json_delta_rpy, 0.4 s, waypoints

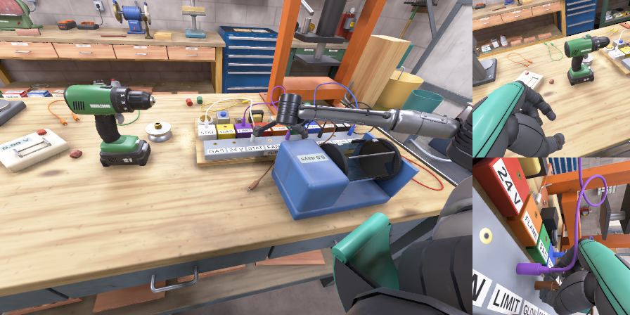R 450 -538 67, -25 -63 -74, 86 -50 14, 2, tips 15 33 124, 16 55 126, 7 45 62, -10 43 56, -22 42 51. L 428 297 283, -15 -45 -88, -95 31 0, 11, tips 15 -28 124, 15 -65 125, 6 -43 74, -10 -40 66, -21 -39 60. Base. Head -32 36. Camera 128 -46 406, 62 -43 -66, -52 -85 6

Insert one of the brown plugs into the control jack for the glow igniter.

{"right": {"position": {"x": 2.7, "y": 3.8, "z": 9.9}, "rotation": {"roll": -0.1, "pitch": -0.1, "yaw": 0.0}, "grip": 0.06, "thumb": {"thumb_x": 0.7, "thumb_y": -2.5, "thumb_z": 0.4}, "index": {"index_x": -0.5, "index_y": 3.0, "index_z": 0.4}, "middle": {"middle_x": 0.0, "middle_y": 0.0, "middle_z": -0.1}, "ring": {"ring_x": -0.1, "ring_y": 0.1, "ring_z": -0.4}, "little": {"little_x": 0.7, "little_y": -0.8, "little_z": -0.2}}, "left": {"position": {"x": -0.2, "y": 0.2, "z": -0.3}, "thumb": {"thumb_x": 0.2, "thumb_y": -0.3, "thumb_z": -0.2}, "index": {"index_x": -0.7, "index_y": 0.5, "index_z": 0.1}, "middle": {"middle_x": -0.4, "middle_y": -0.4, "middle_z": -0.5}, "ring": {"ring_x": 0.0, "ring_y": 0.0, "ring_z": -0.6}, "little": {"little_x": 0.3, "little_y": 0.1, "little_z": 0.1}}}
